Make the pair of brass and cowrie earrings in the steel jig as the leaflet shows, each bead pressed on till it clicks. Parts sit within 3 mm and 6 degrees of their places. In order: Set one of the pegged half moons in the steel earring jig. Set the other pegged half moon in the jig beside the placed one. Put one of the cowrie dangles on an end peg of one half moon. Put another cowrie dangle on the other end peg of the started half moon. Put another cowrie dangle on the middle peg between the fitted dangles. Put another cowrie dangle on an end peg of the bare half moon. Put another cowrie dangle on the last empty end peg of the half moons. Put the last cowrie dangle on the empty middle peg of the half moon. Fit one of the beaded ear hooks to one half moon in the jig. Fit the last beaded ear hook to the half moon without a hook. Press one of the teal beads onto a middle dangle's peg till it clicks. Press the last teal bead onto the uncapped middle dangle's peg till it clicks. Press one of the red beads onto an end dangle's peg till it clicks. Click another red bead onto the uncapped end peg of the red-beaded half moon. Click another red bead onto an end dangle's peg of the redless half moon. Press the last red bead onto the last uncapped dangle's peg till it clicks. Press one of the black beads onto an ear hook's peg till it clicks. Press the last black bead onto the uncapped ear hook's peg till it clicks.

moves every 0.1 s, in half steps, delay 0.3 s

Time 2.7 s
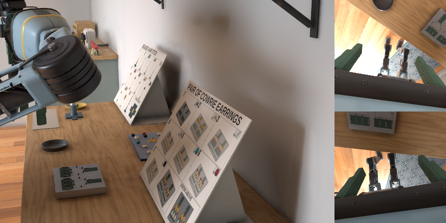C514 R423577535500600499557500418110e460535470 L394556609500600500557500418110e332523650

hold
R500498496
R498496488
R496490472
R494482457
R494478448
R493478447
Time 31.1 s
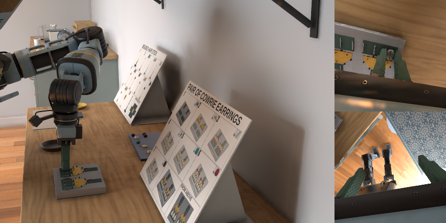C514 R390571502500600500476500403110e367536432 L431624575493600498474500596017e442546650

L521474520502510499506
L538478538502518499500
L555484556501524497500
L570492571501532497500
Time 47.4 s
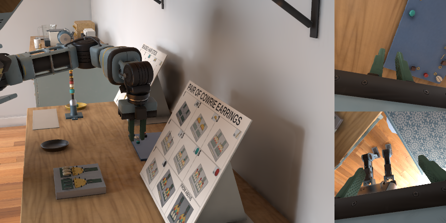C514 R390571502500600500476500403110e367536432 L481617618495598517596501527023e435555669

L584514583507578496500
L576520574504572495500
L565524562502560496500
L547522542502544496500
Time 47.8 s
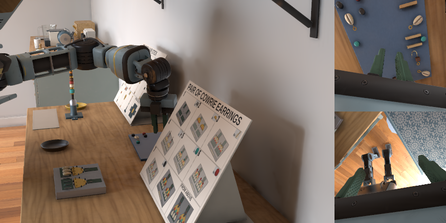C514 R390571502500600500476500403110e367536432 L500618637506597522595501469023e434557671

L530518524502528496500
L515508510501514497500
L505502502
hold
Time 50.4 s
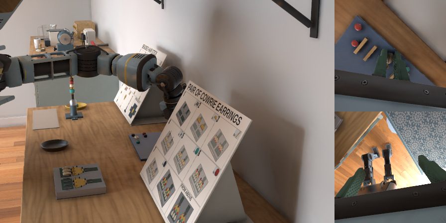C514 R390571502500600500476500403110e367536432 L516628653519597518567500426014e434563671

L479454480500486500500e492472507
L460456463500472500500e491472508
L443466445500460500500
L429484432503450501500
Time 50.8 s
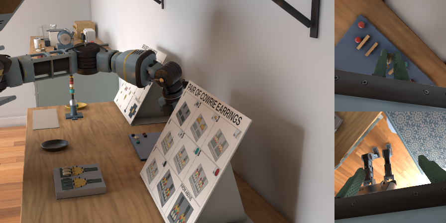C514 R390571502499600500475500403110e367536432 L514623651519597519570500428014e433561672

L422496420503442501500
L421500414500438500500
L421500414500436500500
L421502414501432502500
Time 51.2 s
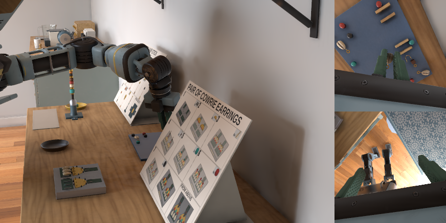C514 R390571502499600500476500403110e367536432 L501616639512596525589500455014e432556673

L422500411501432502500e522492458
L425500409501430502500e523492452
L428500410501430502500e522496453
L427502408501428502500e522502453
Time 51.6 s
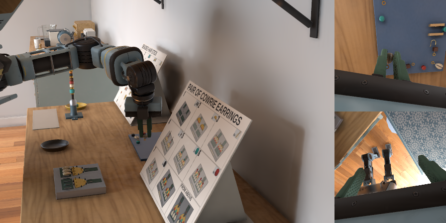C514 R390571502500600500476500403110e367536432 L483616619499596528600500503014e436555667

L427500408501426502500e520500454
L429502407501426502500e517498453
L432500405501424502500
L433500407501424502500
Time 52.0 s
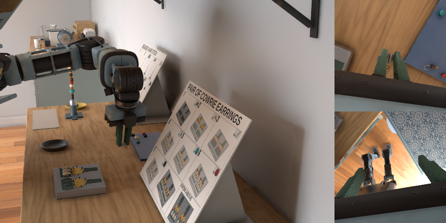C514 R390571502499600500476500403110e367535432 L467616599484596525584500554014e441554656

L432500405501424502500
L434506404499424503500
L435512406499424503500e508498461
L444516417499432503500
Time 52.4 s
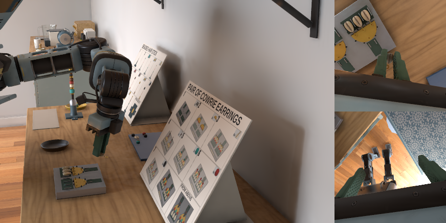C514 R390571502499600500476500403110e367536432 L452617578472595513542500591014e444554646

L454516432499444503500
L471516452498460501500
L483512470500476500500
L493506488500488500500
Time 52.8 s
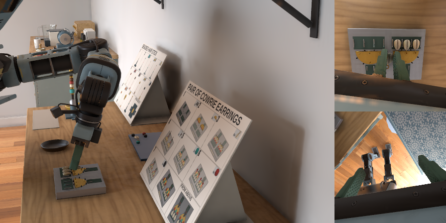C514 R390571502499600500476500403110e367536432 L438619559468595497490500600014e446554638

hold
hold
L500498500
hold
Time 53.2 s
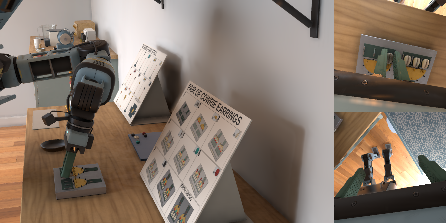C514 R390571502500600500476500403110e367536432 L435621553468594492474500597014e447554634

L500500500
L500504500
L499508498
L499510498
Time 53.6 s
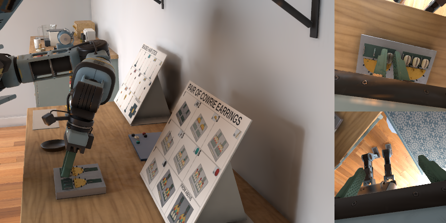C514 R390571502500600500476500403110e367536432 L435621553468594492474500597014e447554634

L500510500
hold
L500504500
L500504500500500500510
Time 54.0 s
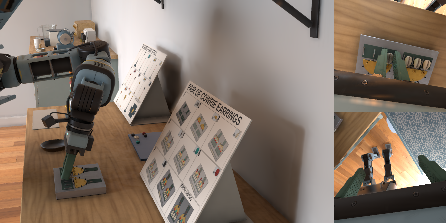C514 R390571502500600500476500403110e367536432 L435623553468594492474500597014e447555634

L500502500500500500503
hold
hold
hold
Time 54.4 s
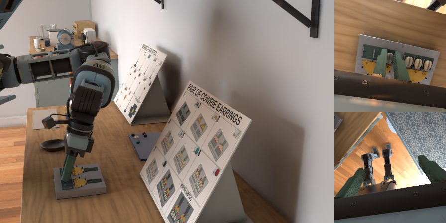C514 R390571502500600500476500403110e367536432 L435624553468594492474500597020e447556634

hold
L500494500
L501486502
L509478508501502497500
L523476519502504495506
L544480537503506489500
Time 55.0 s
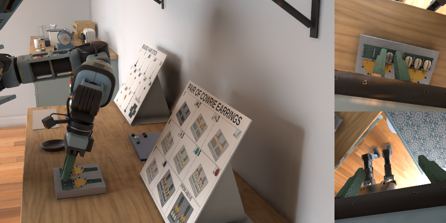C514 R390571502500600500476500403110e367536432 L435623553468594492474500597017e447555634

L564486556505508484500
L582492568504510479500
L594498576505512476500e486486549
L597500578504514475500e485488547
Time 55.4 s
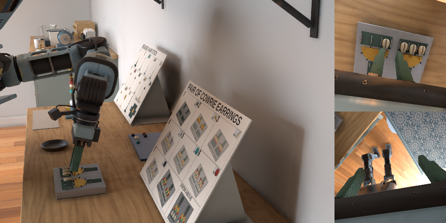C514 R390571502500600500476500403110e367536432 L442618559474596494478500597023e446552638

L599500577504516475500e484492548
L600502574504516475500e486498540
L601500572503518473500
L602498571500518472500
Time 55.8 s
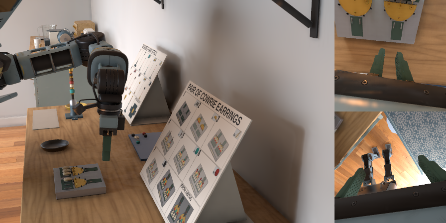C514 R390571502500600500475500403110e367535432 L463617576492600499487500599023e443550648

L604500570500518475500
L606502569500520475500
L606502566499522473500e488508528
L606508564497522474500
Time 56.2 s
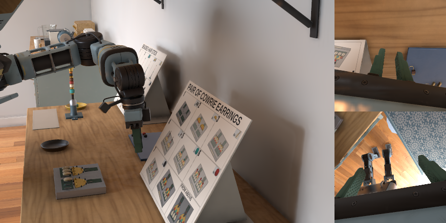C514 R390571502500600500476500403110e367536432 L485617592511599500501500600023e440550658

L605514563497522474500
L595524554496520477500
L579524542494518481500
L555520528497512486500
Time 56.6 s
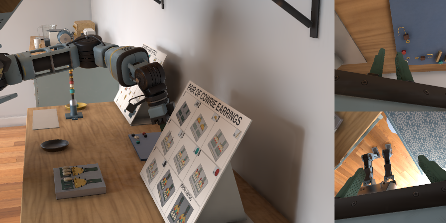C514 R390571502500600500476500403110e367536432 L509619607529596495518500598023e438553663

L533514513498506492500
L515508503498504497500
hold
hold
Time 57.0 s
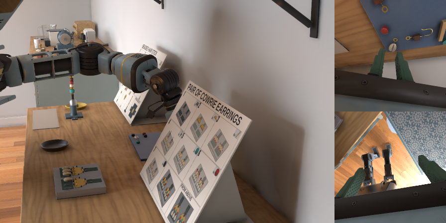C514 R390571502500600500476500403110e367536432 L524623616539591489529499596023e438560664

hold
L499506498
L499512498
L500516500
L500514500
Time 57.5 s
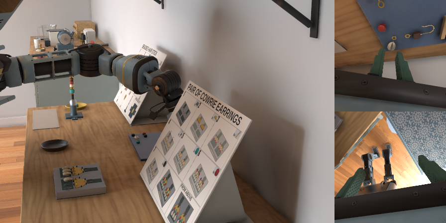C514 R390571502500600500476500403110e367536432 L525624616540591488530500595023e438561664

L500508500
L500504500
L500502500500500500488
hold
